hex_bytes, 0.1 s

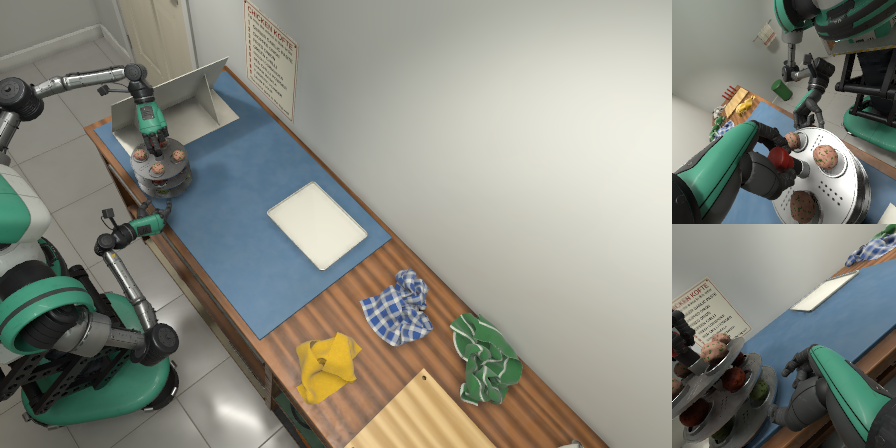R -410 1296 810, 0 33 94, 100 0 0, 29, tips 15 16 124, 15 77 126, 6 43 74, -10 40 66, -22 39 60. L -419 1159 938, 9 99 -5, -33 8 94, 21, tips 16 -32 123, 24 -69 124, 5 -69 124, -10 -43 56, -22 -42 51. Base. Camera 1354, 11 85 51, 99 -13 0

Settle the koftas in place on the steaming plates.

800800800800800800B308008008008008008008008008008008008008008008008008008008008008008C87F389080C8007AA80D80D7B480C80080080D800800800800800800
